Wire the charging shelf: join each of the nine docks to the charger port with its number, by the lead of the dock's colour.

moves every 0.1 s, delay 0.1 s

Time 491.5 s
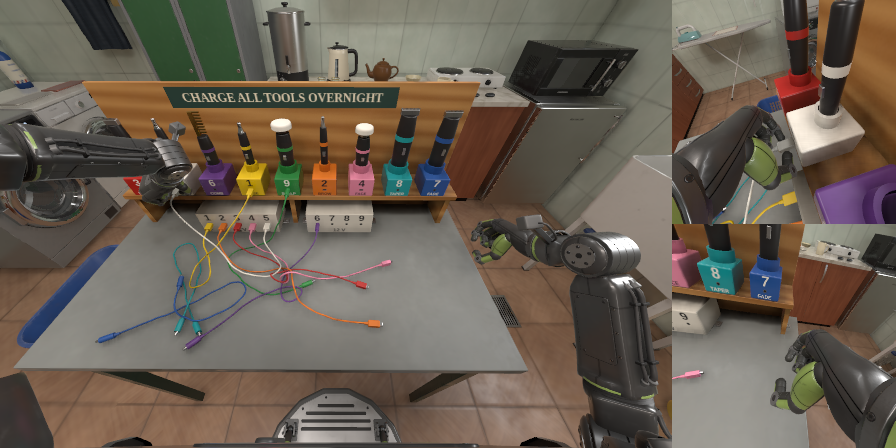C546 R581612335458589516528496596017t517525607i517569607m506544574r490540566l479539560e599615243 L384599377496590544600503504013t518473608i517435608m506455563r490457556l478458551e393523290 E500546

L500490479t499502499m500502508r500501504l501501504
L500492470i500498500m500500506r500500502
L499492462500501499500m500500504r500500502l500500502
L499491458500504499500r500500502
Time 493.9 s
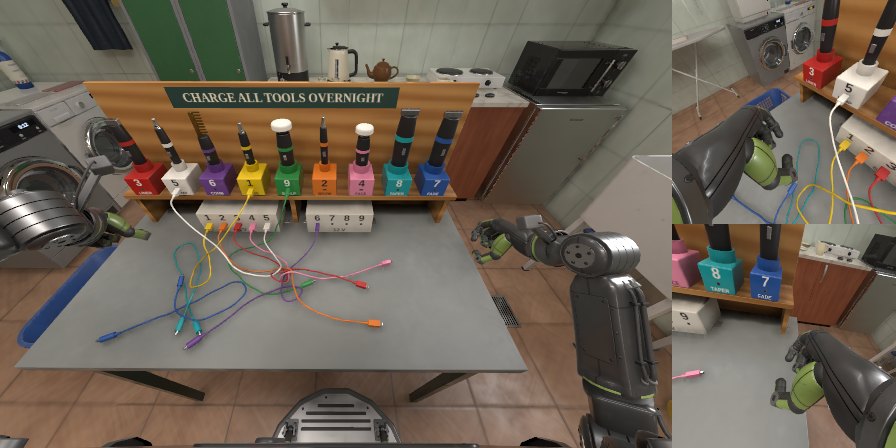C546 R582611336458589516528496596017t517525607i517569607m506544574r490540566l479539560e600616244 L386597335519589541592498461017t517475607i517431608m506457574r490460566l479461560e363546240 E500546

L529523499499510497500e498538504
L538522502499513497500e501539509
L547517505500515497500e504539515
L553513507501516498500e507535522
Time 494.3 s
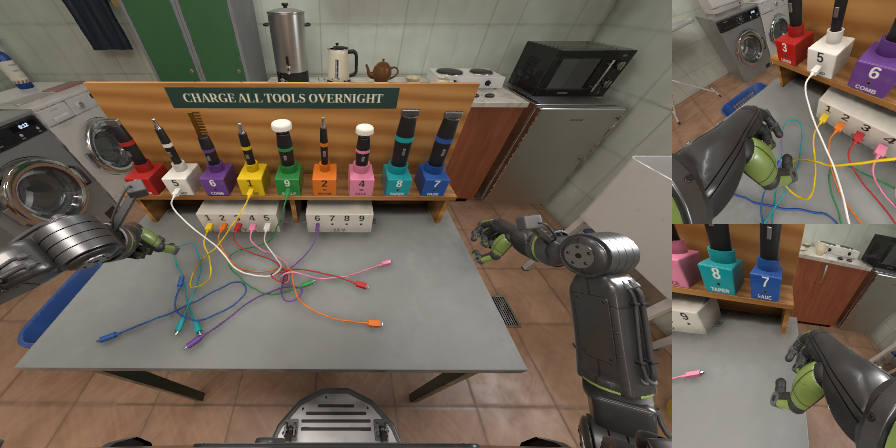C546 R582611336458589516528496596017t517525607i517569607m506544574r490540566l479539560e600616244 L402606336530589535583494445017t517475607i517431608m506457574r490460566l479461560e363563243 E500546

L556509507501517500500e509529527
L557502507502518501500e510525528
L555498506503518501500e511519528
L551496504504517502500e512514528
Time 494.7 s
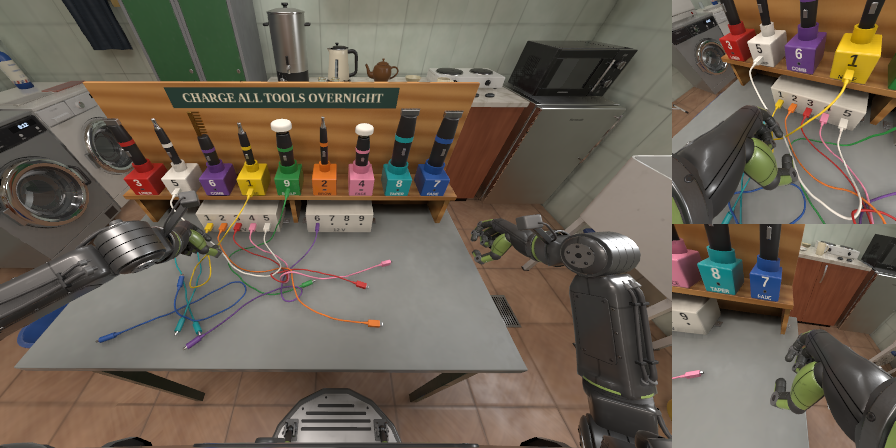C546 R582612336458589516528496596017t517525607i517569607m506544574r490540566l479539560e599615244 L427609338537588528566496425017t517475607i517431608m506457574r490460566l479461560e368574256 E500546

L544495502504515503500e511510525
L536494500504513503500e510506521
L527494499503510502500e507503515
L517496499502506501500e505502510
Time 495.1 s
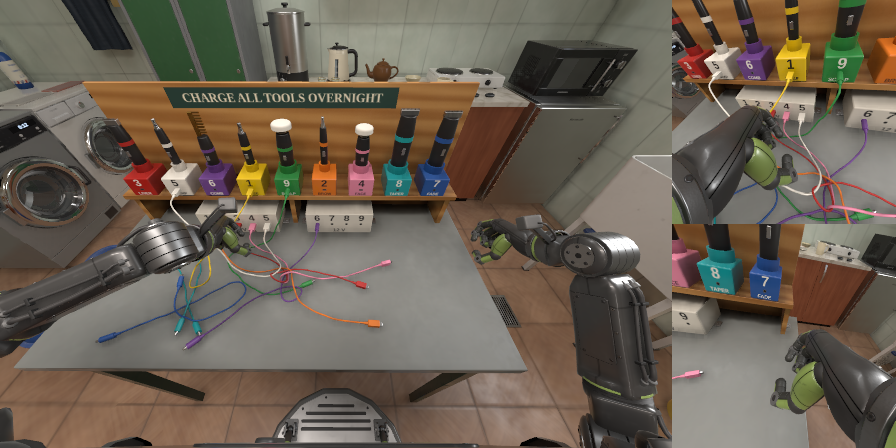C546 R581612335458589516528496596017t517525607i517569607m506544574r490540566l479539560e599615244 L443607339539589525550503413017t517475607i517431608m506457574r490460566l479461560e372577265 E500546

L507498499501503500500
L502499499
hold
hold
hold
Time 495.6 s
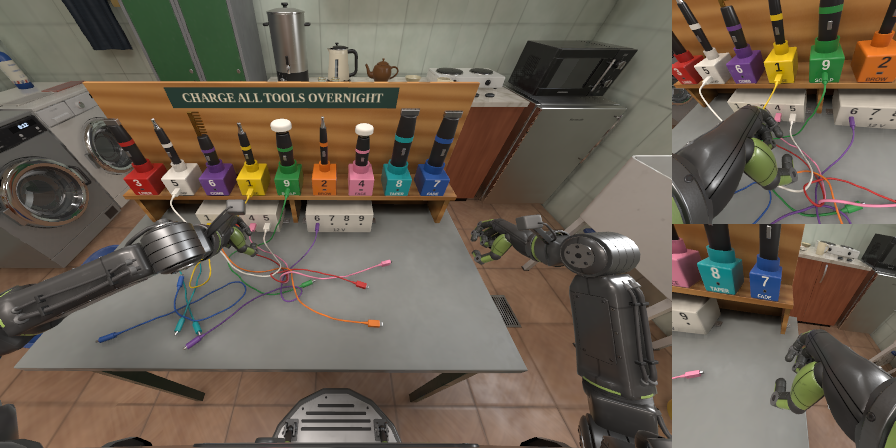C546 R581612336458589516528496596017t517525607i517569607m506544574r490540566l479539560e599616244 L445607339539589525547504412017t517475607i517431608m506457574r490460566l479461560e373577266 E500546

L510501497500503500500
L522504495500507500500
L534508493500510500500
L543510491500512500500
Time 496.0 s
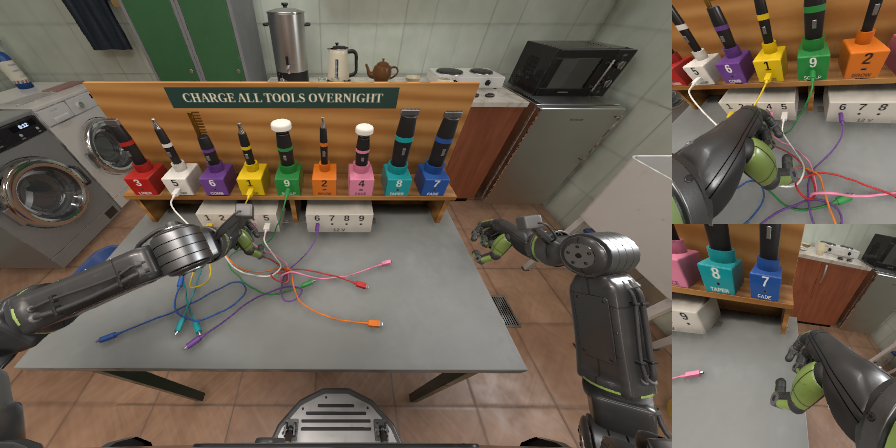C546 R582612336458589516528496596017t517525607i517569607m506544574r490540566l479539560e599616244 L454609337541589521539504408017t517475607i517431608m506457574r490460566l479461560e376581270 E500546

L548510490500513500500
L550511489500514501500e525519523
L550511490501515500500e527516522
L550511490501515500500e528515521
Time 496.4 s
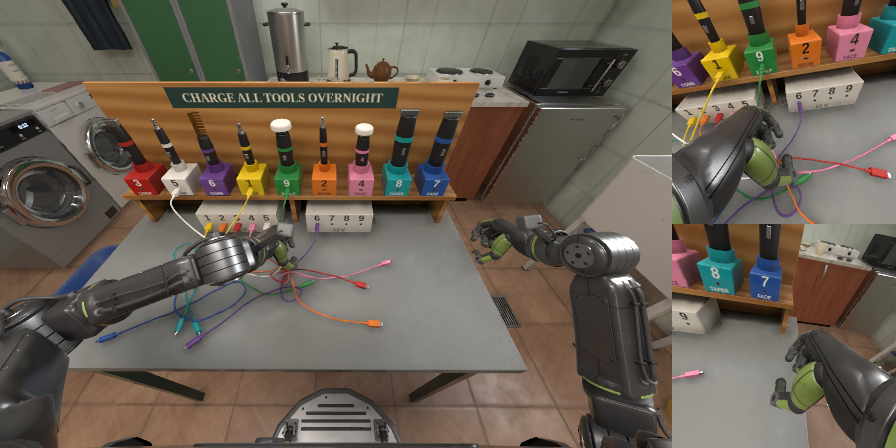C546 R581612335458589516528496596017t517525607i517569607m506544574r490540566l479539560e599616243 L476614333544589512519504402017t517475607i517431608m506457574r490460566l479461560e387590280 E500546

L550512489500514500500
L549512489500514500500
L545515490500512500500
L538518493500510500500
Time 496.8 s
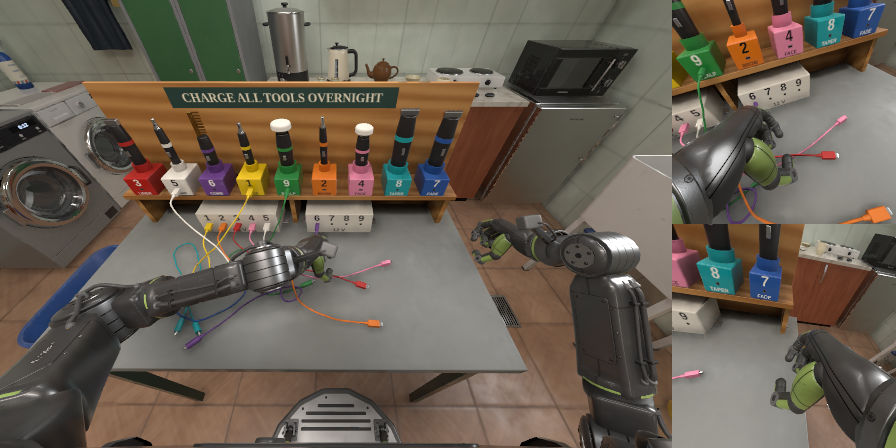C546 R581612335458589516528496596017t517525607i517569607m506544574r490540566l479539560e599615243 L497620328545589503498504400017t517475607i517431608m506457574r490460566l479461560e401597288 E500546

L527518495500506499500e519510505
L515516497501502499500
L506509498
hold
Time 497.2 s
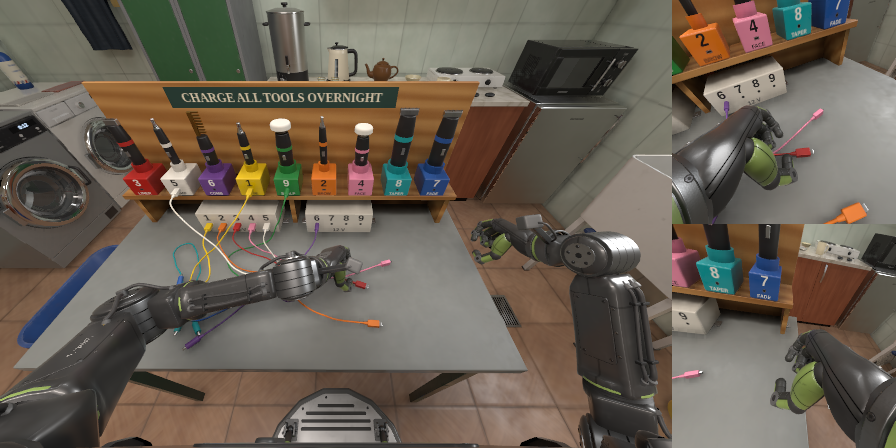C546 R581611335458589516528496596017t517525607i517569607m506544574r490540566l479539560e599615243 L506627327546589501492505400017t517475607i517431608m506457574r490460566l479461560e407601289 E500546

L499499499500500500500
hold
L499499499500501500500t500499500i500501500
L502503500500504501500t500496499i500504499m500500499r500500499l500500499
L505508500500506501500t500499500i500501500m499500500r500499500l501500500
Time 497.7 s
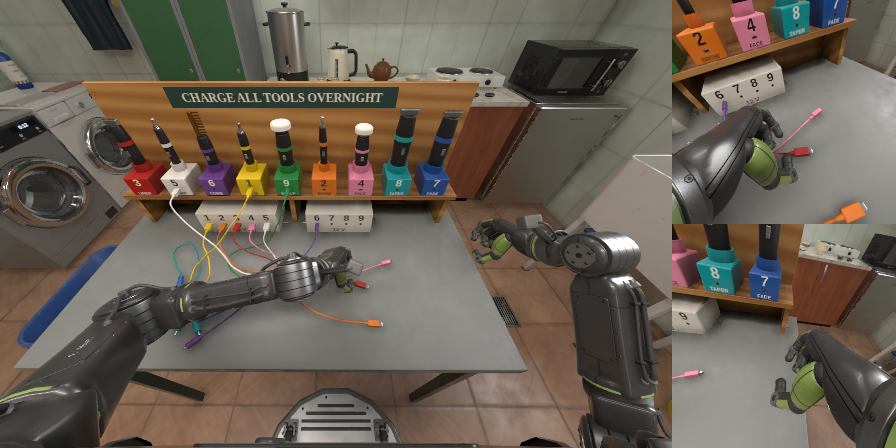C546 R581611336458589516528496596017t517525607i517569607m506544574r490540566l479539560e599615244 L507628327545589499490505401015t517474606i517432608m506457574r490460566l479461560e408600289 E500546

L509512500500509502500l501500500
L510514500500511502500m500500501r500500501l500500501
L509513500501511502500
L507511500501509502500
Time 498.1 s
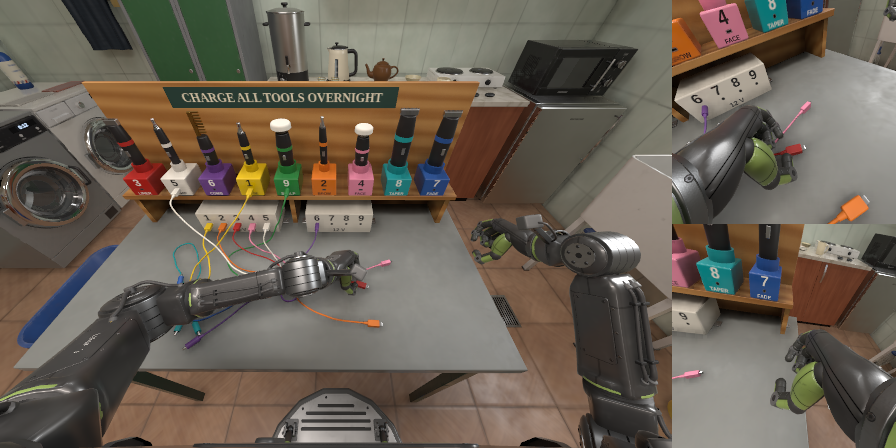C546 R581612335458589516528496596017t517525607i517569607m506544574r490540566l479539560e599615243 L511634327541591493475504403015t517474607i517432608m506457574r490460566l479461560e409600290 E500546

L504509499500505501500
L502510499500502500500
L500510499
L499509499
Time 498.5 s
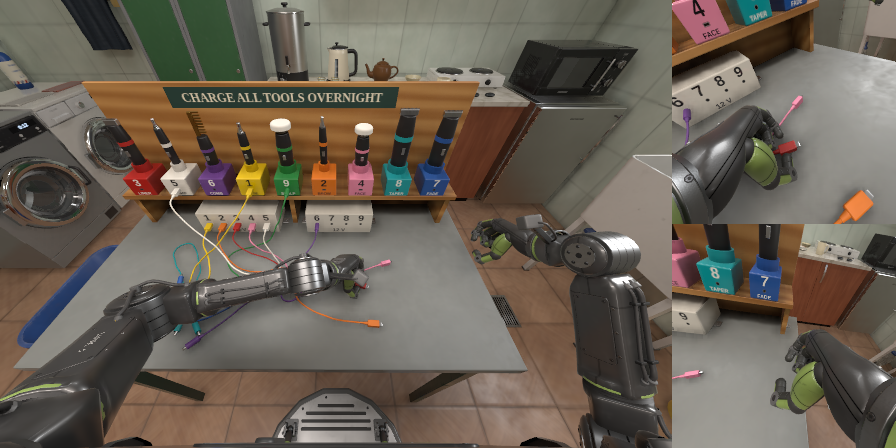C546 R581611335458589516528496596017t517525607i517569607m506544574r490540566l479539560e599615243 L512639327540591491470504405015t517474607i517432608m506457574r490460566l479461560e410601290 E500546

L499505499
hold
hold
L499501500500500500500
Lt500496501i501505500
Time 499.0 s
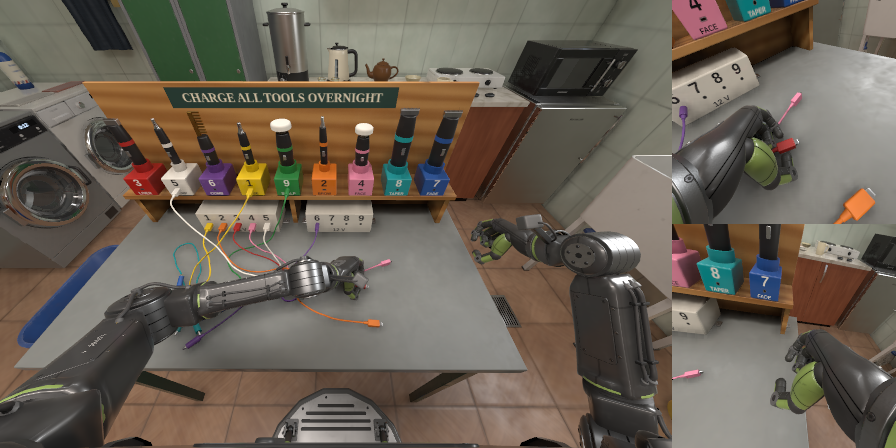C546 R581611336458589516528496596017t517525607i517569607m506544574r490540566l479539560e599615244 L512640327540591491470504405014t518474606i517432608m506457574r490460566l479461560e411601290 E500546

hold
L499501499i501505500
Lt499497500i500505500
Li500505500
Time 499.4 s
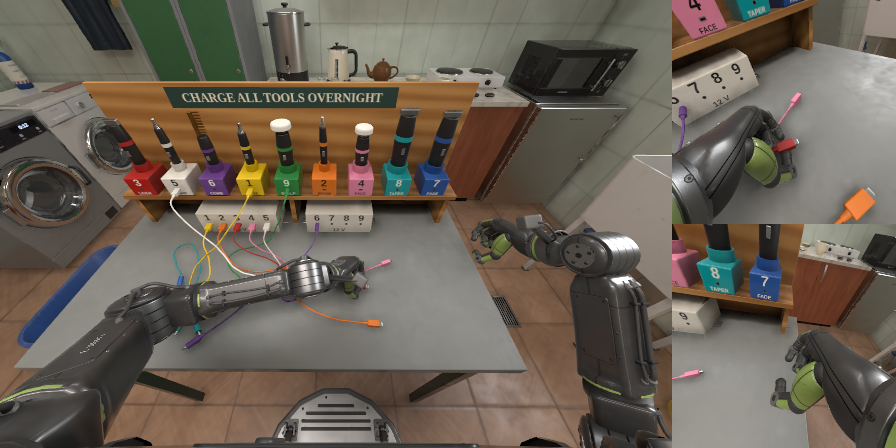C546 R581611336458589516528496596017t517525607i517569607m506544574r490540566l479539560e599615244 L512640327540591491470504405008t518470606i518437608m506457574r490460566l479461560e411602290 E500546

Lt499498500i500505500
Lt499497501i500505500
Lt500498499i501503498l500500499
L498500500500500500500t501490495i503511493m500500497r500500497l500500498
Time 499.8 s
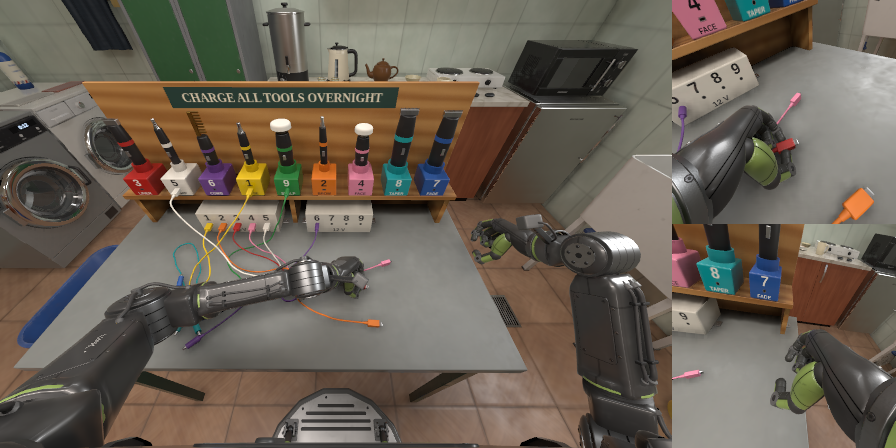C546 R581611336458589516528496596017t517525607i517569607m506544574r490540566l479539560e599615244 L513640327540591491470504405004t518468606i518442609m506457574r490460566l479461560e411602290 E500546

Lt502482490i504517487l501500497
Lt502480489i504520486m500500497r500500497
Li502520487m500500497r500500497l501499497
Lt502478487i504522485m500500497r500500497
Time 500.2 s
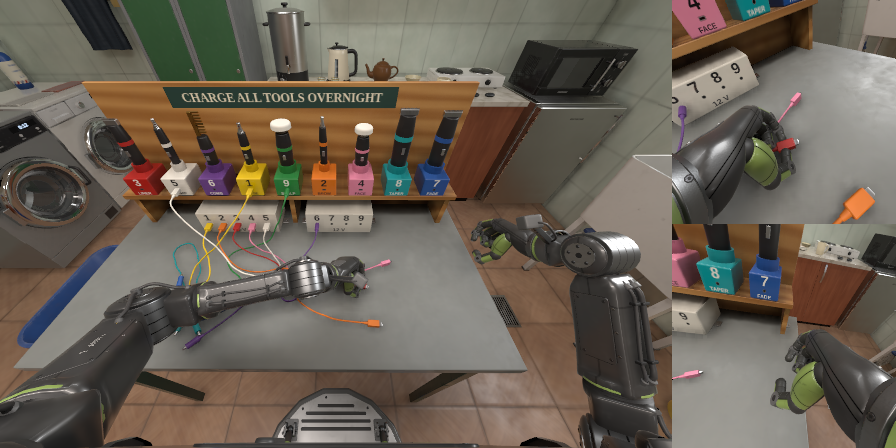C546 R581612336458589516528496596017t517525607i517569607m506544574r490540566l479539560e599615244 L512640327540591491469504405003t519467606i518441608m506457571r490460563l479461557e410601290 E500546

Lm500500497r500500497l501500498
Lm500500497r500500497l500500498
Lt502475483i506525480m500500497l500500498
Lt503471479i507528476m500500497r500499497l500500498
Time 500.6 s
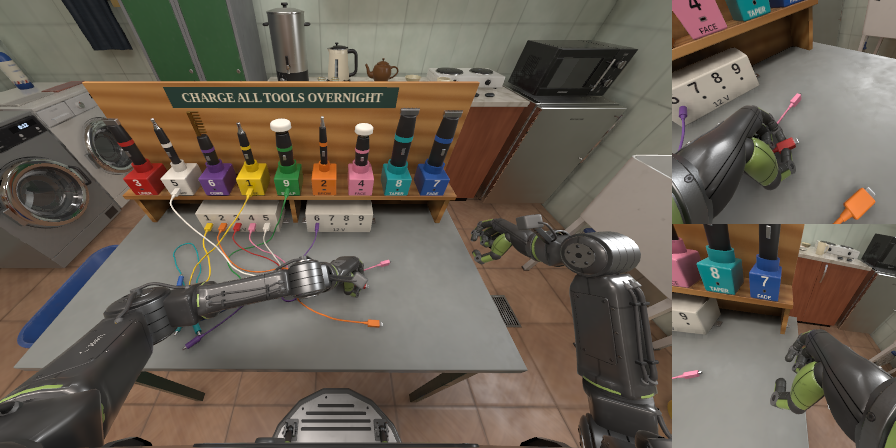C546 R581611336458589516528496596017t517525607i517569607m506544574r490540566l479539560e599615244 L512640327540591491469504405003t519467606i519442609m506457567r490460559l479460554e410601290 E500546

L499499500500500499500t503471478i507528475m500500497l500499498
L499494500499500497500t503470477i507530474e496496501
L499488500498500493500t503471479i507529476m500499498r500499498e492495500
L499484499497500489500t502475482i506527479m500499498l500499498
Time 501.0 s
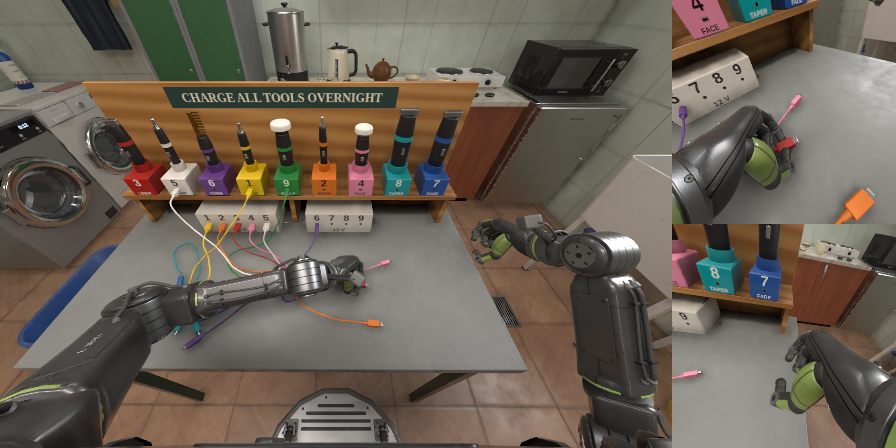C546 R581612335458589516528496596017t517525607i517569607m506544574r490540566l479539560e599615243 L512637327545589489470504405002t519466607i518441609m506456564r490459557l478459552e408600290 E500546

L498484499495500487500t501479486i505524483m500499497r500499498
L498484499494500485500t500483489i504520486r499499498l500499498
L498483500494500483500t500485491i503518489m500499499l500499499
L497483500494500482500r499498500
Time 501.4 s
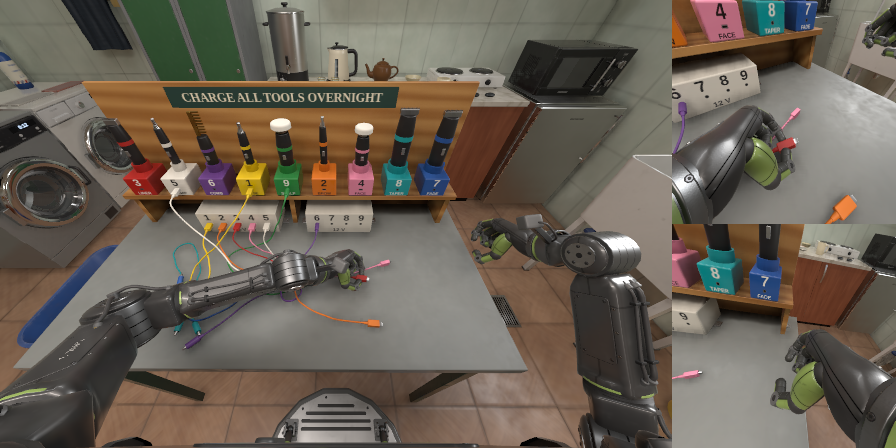C546 R581611335458589516528496596017t517525607i517569607m506544574r490540566l479539560e599615244 L513630327563575483470503405003t518466607i519441609m506455561r490458555l478458550e403600286 E500546

L495484500495500483500
L496489500497500489500
hold
hold
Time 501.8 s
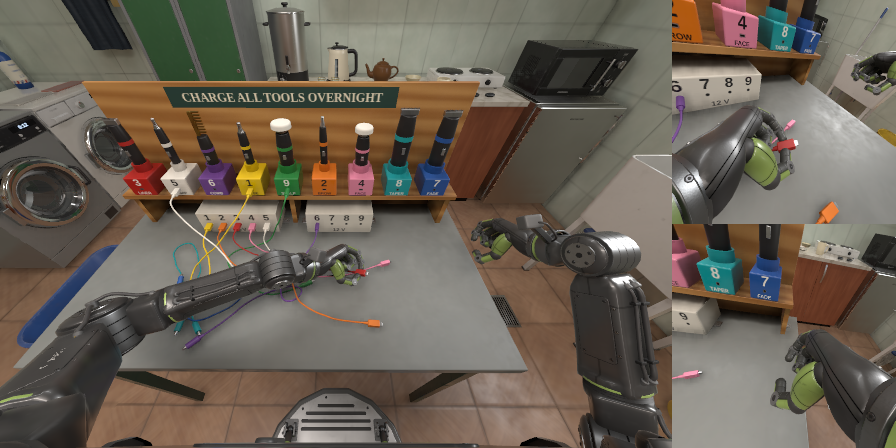C546 R581611335458589516528496596017t517525607i517569607m506544574r490540566l479539560e599615244 L512625327575563479471503404003t518466606i520441609m506455561r489456555l478458550e399599283 E500546

hold
Lm500500501l500500501
hold
L499500498
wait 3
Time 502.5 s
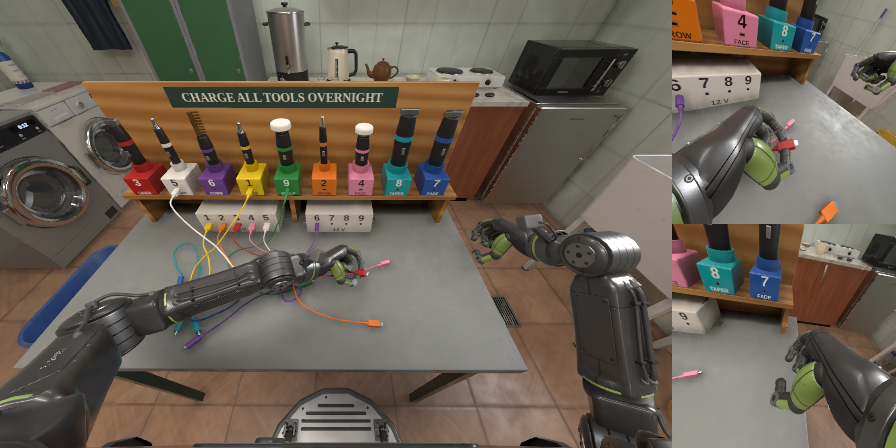C546 R581611335458589516528496596017t517525607i517569607m506544574r490540566l479539560e599615244 L512625327575563479471503404003t518466606i520441609m506455562r489456555l477458550e399600283 E500546

Le502503497
Le506514490
L500498499e510523484
Le513526481
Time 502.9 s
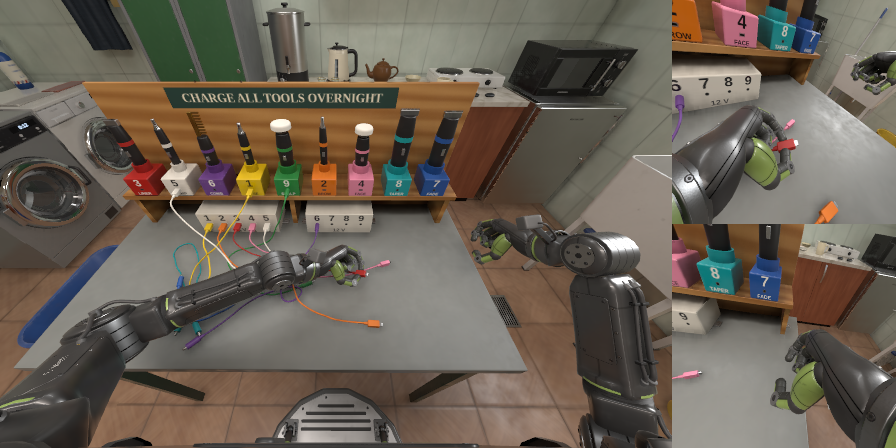C546 R581612335458589516528496596017t517525607i517569607m506544574r490540566l479539560e599615243 L512626327574563479471503404003t518466606i520441609m506455562r489456555l477458550e401605279 E500546

Le516527480
Lt502485492e519527479
Le522525478
Le525524478
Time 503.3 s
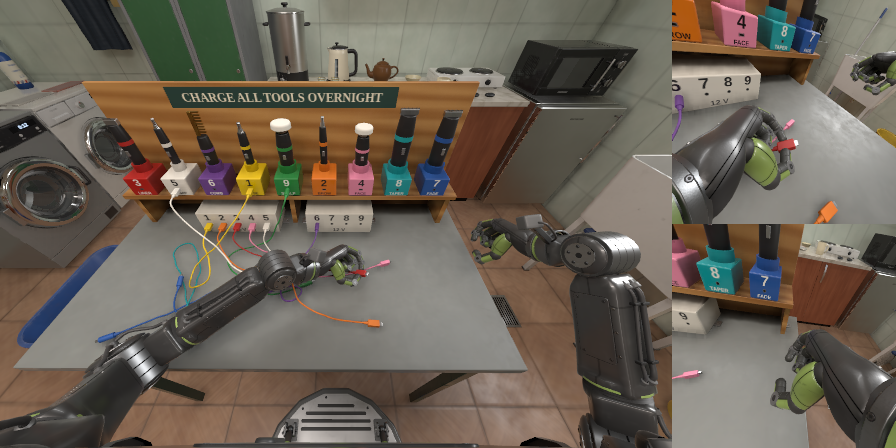C546 R581612336458589516528496596017t517525607i517569607m506544574r490540566l479539560e599615244 L512625327574563479470503405004t518466607i520442609m506455562r489456555l477458550e409617270 E500546

Le528523478
L493493501499501497500e518515483
L478482504497502492500e493500492
L465474507496504488500e475490499
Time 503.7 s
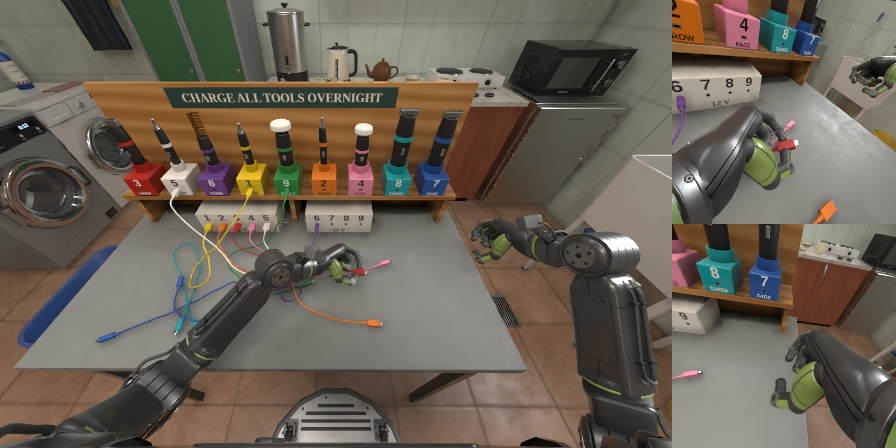C546 R581612336458589516528496596017t517525607i517569607m506544574r490540566l479539560e599615244 L508622328577559476469502405004t518467607i520442609m506455562r489456555l477458550e414622263 E500546

L459471509496505488500
L458471509495505489500t503482489i503520485
L459471509495505489500t503481489
L460471508495505489500t503485492i503518488
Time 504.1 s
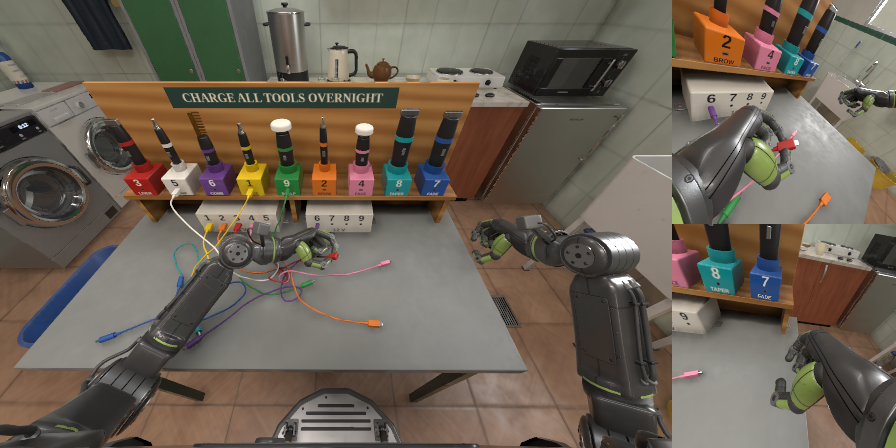C546 R581612336458589516528496596017t517525607i517569607m506544574r490540566l479539560e599616243 L491609331584543467463502407004t518467607i519442609m506455562r489456555l477458550e403616264 E500546

L459471508495506489500
L458472508495505489500i504517488
L457474508495502491500t502481489i505519486
L456478507497497494500
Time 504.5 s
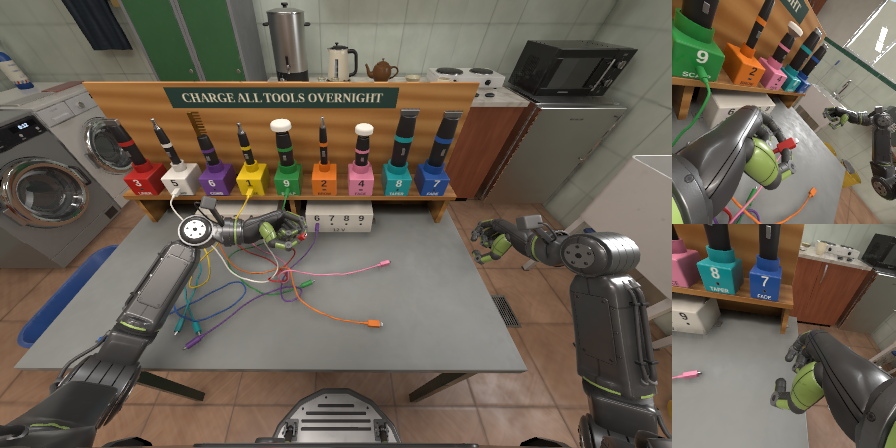C546 R581612335458589516528496596017t517525607i517569607m506544574r490540566l479539560e599616243 L473597335587527459457501409004t519467607i518442609m506455562r489456555l477458550e397612265 E500546

L454483505499490497500t501484491i504517489
L456490503500485501500t501482490i504518488
L461494502501483503500t501484491i504517489
L464497502501483504500
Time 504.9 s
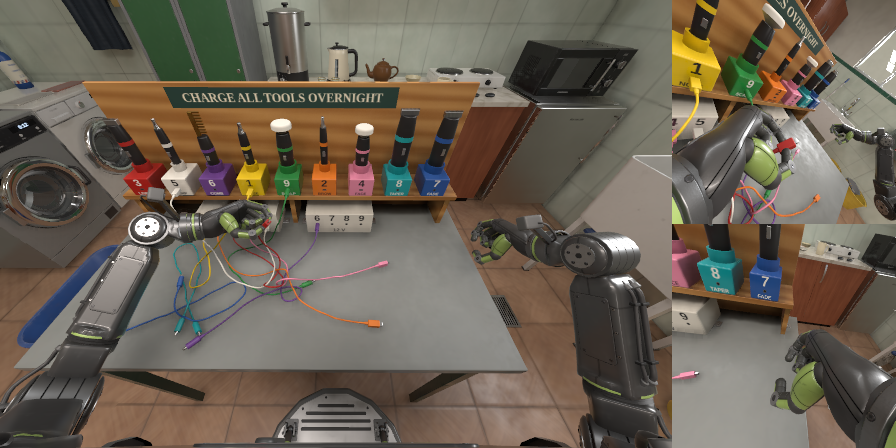C546 R582612335458589516528496596017t517525607i517569607m506544574r490540566l479539560e599616243 L454592338594527478476502403004t519467607i518442609m506455562r489456555l477458550e388608256 E500546

L465499502501482505500
L466498502501482505500
L466498502500482505500
L466498502500482505500
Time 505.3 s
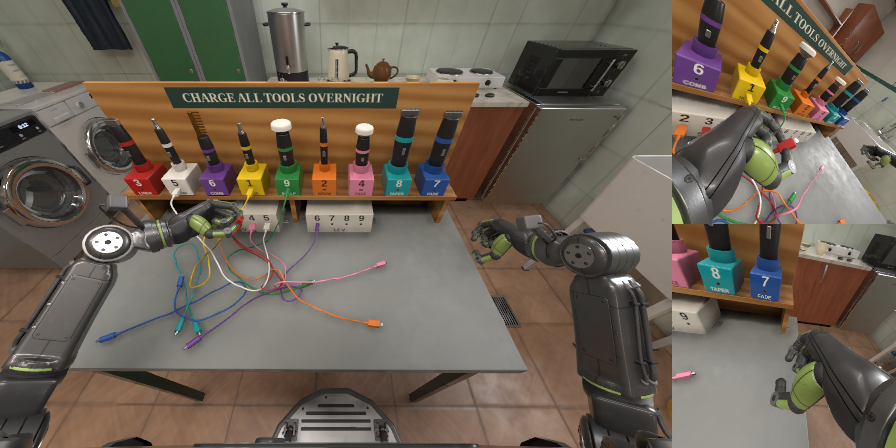C546 R582612336458589516528496596017t517525607i517569607m506544574r490540566l479539560e599616244 L438591340594534504504502400004t519467607i518442609m506455562r489456555l477458550e380603244 E500546

L467498502500483505500
L467498503499483505500e492491480
L467498503499482505500
L467499503499482505500
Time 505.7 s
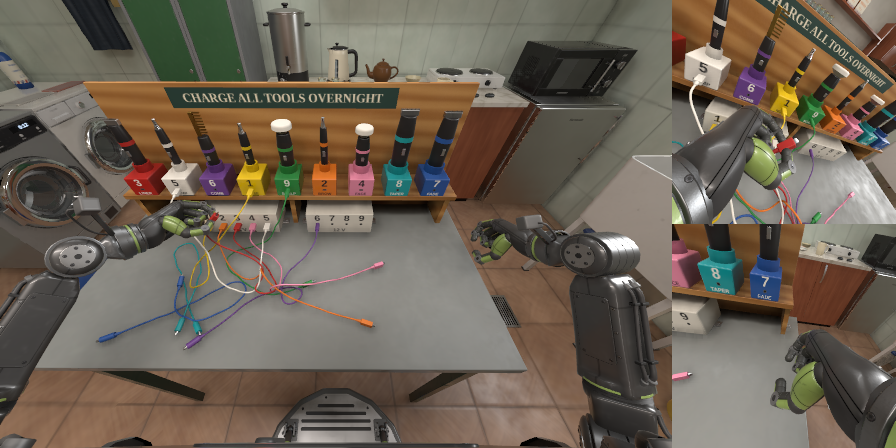C546 R582612336458589516528496596017t517525607i517569607m506544574r490540566l479539560e599616244 L423591342587541528530502405004t519467607i518442609m506455562r489456555l477458550e377599235 E500546

L467499503498482505500
L467498503498482505500
L468498503497482504500t501481489i505519486
L468498503497482504500t500482490i504518487
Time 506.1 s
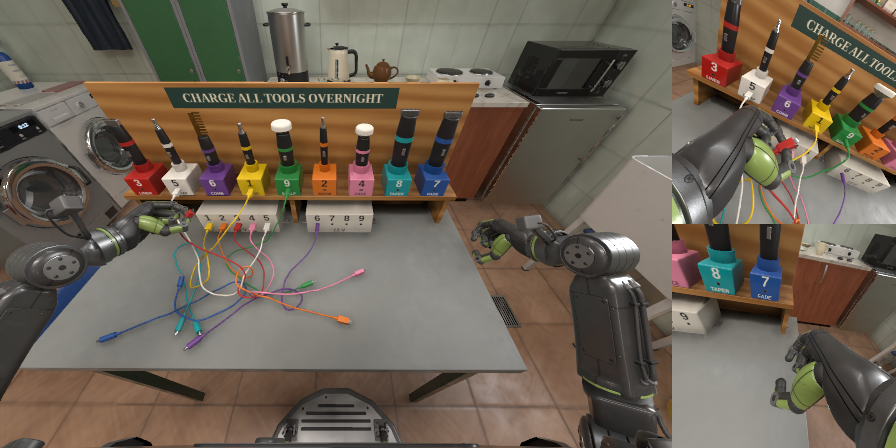C546 R582612336458589516528496596017t517525607i517569607m506544574r490540566l479539560e599616244 L408591345573548549555502416004t519467607i518442609m506455562r489456555l477458550e376597230 E500546

L468499503497482504500t500484491i504517489
L468499504497482504500i504517488
L468498504496482504500
L468498504496482504500
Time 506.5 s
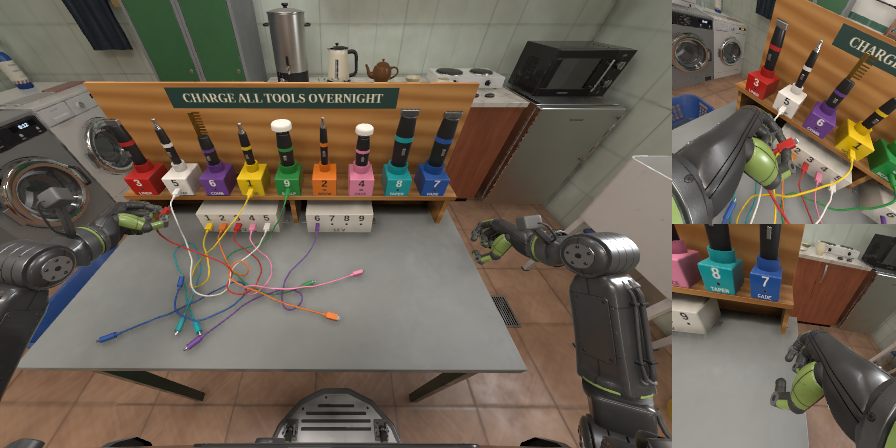C546 R582612336458589516528496596017t517525607i517569607m506544574r490540566l479539560e599616244 L393591347554554564575502434004t519467607i518442609m506455562r489456555l477458550e377599231 E500546

L468498505496482504500
L469498505496482503500
L469498505496482503500
L468498504495482503500e495493515
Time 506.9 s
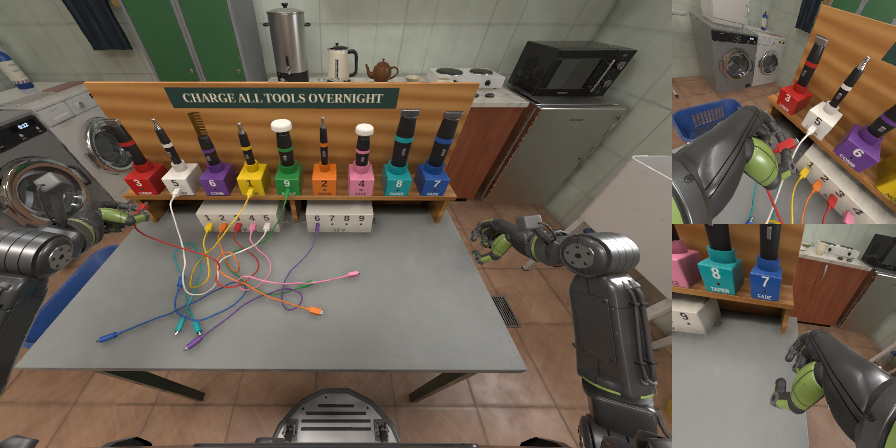C546 R582612336458589516528496596017t517525607i517569607m506544574r490540566l479539560e599616244 L378590350533560573590503457004t519467607i518442609m506455562r489456555l477458550e377599236 E500546

L468498505495482502500e494490517
L468498505495481502500e495490519
L468498505495482502500e496490521
L471500507493483502500e497489524
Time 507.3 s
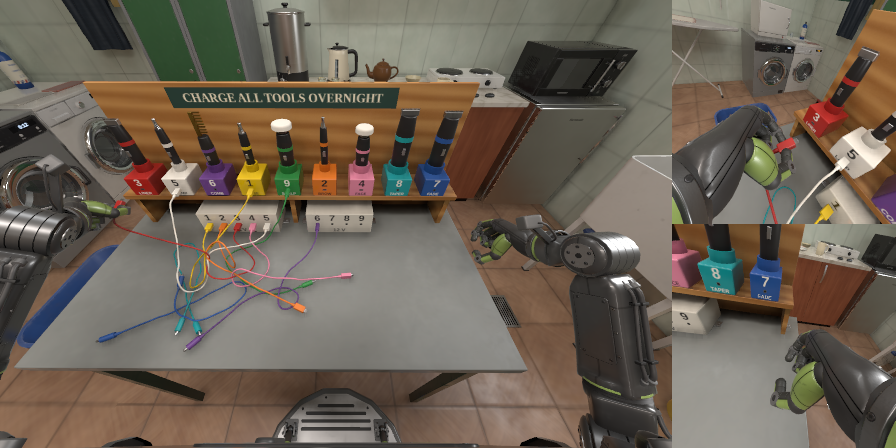C546 R582611336458589516528496596017t517525607i517569607m506544574r490540566l479539560e600615244 L363590352510566574599503484004t519467607i518442609m506455562r489456555l477458550e375595244 E500546

L475503511490485501500e498487530
L482507516487489501500
L492512520484495502500
L499514522483499501500
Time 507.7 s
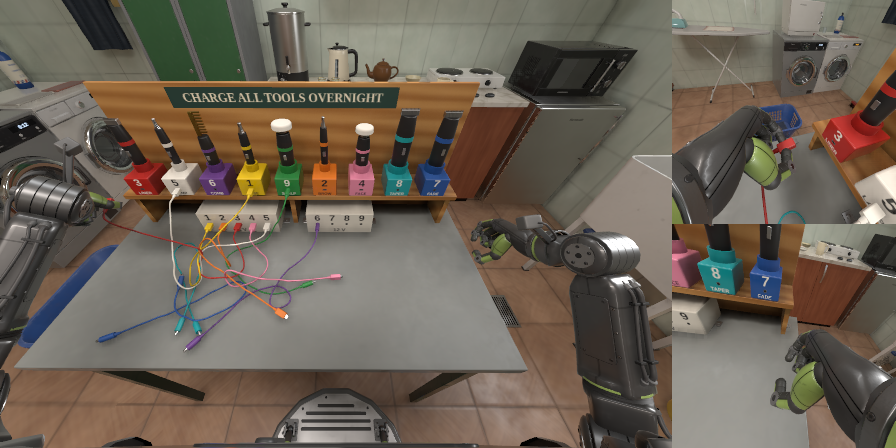C546 R582611336458589516528496596017t517525607i517569607m506544574r490540566l479539560e600615244 L354594358498580561600503500004t519467607i518442609m506455562r489456555l477458550e376590259 E500546

L501514521483500501500
L502512518486501501500t500483490i504518487
L501508513490501501500t500484491i504517488
L501504507493500500500
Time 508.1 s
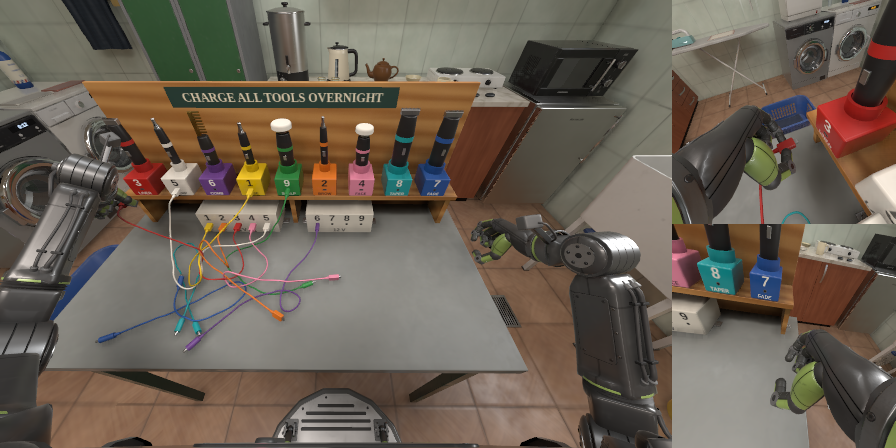C546 R582612335458589516528496596017t517525607i517569607m506544574r490540566l479539560e600615243 L354601365497591542600504498004t519467607i518442609m506455562r489456555l477458550e381587273 E500546

hold
L501499500
hold
hold
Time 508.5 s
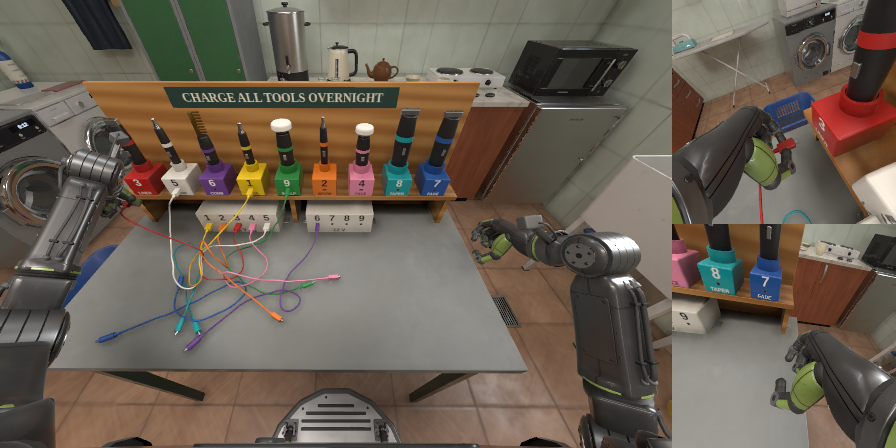C546 R582611335458589516528496596017t517525607i517569607m506544574r490540566l479539560e600615243 L354601366497592539600504499004t519467607i518442609m506455562r489456555l477458550e382587275 E500546

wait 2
L500498500
hold
L501498499
hold
